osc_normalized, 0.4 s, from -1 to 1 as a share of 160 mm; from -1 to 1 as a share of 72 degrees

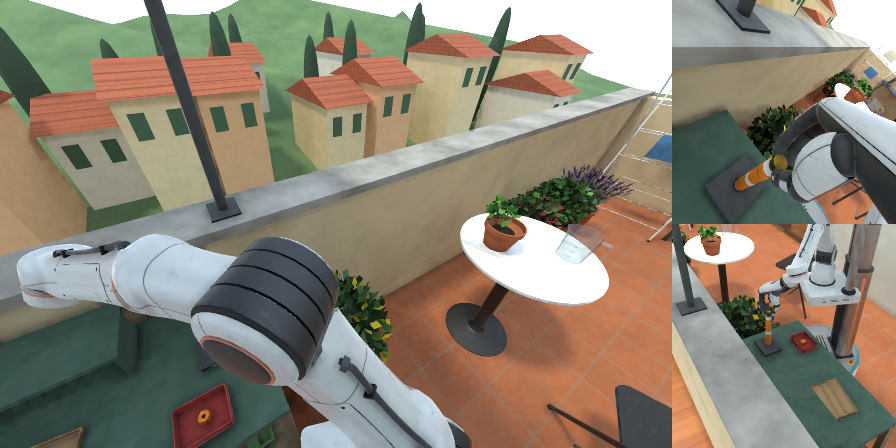R 468 425 998, 0 0 -100, 65 -76 0, 16, tips 19 49 176, 34 87 178, 8 85 176, -15 61 79, -31 59 72. Base. Camera 25 142 1565, 77 -16 -62, -20 -98 0

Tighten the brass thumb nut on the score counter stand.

[0.007, 0.006, 0.001, 0.000, -0.002, -0.210, 0.99, 0.000, 0.000, 0.000, 0.000, 0.000, 0.000, -0.002, 0.001, 0.008, 0.000, 0.000, 0.000, 0.000, 0.000, 0.000, 0.000, 0.000, 0.000]
